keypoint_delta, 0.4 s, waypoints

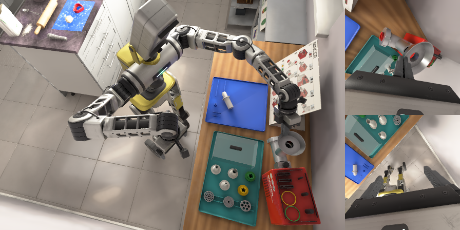R -69 816 252, 0 100 0, -68 0 -73, 110. L 409 958 339, 14 88 -46, 26 -48 -84, 2. Base. Camera 2076, -8 90 42, 100 9 0

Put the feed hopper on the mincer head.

R500500500 L506523516493487479494486470 B500500500
